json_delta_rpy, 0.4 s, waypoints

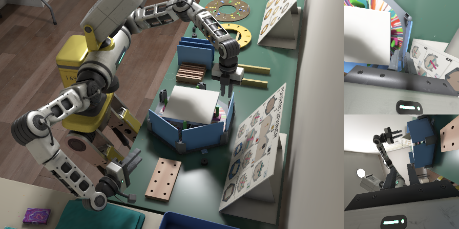R 268 -372 191, 39 92 0, 0 0 -100, 30. L 521 -2 179, 0 0 -100, 98 -17 0, 16. Base. Camera 611 -1177 1227, -18 69 -70, 98 21 -5

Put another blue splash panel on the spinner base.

{"right": {"position": {"x": -0.1, "y": 0.6, "z": 0.1}, "rotation": {"roll": 0.1, "pitch": -0.1, "yaw": 0.0}}, "left": {"position": {"x": -64.4, "y": 110.4, "z": 21.6}, "rotation": {"roll": -0.1, "pitch": 0.2, "yaw": -26.1}}, "base": {"forward": 0.1, "left": -0.1, "turn_left": 0.0}}
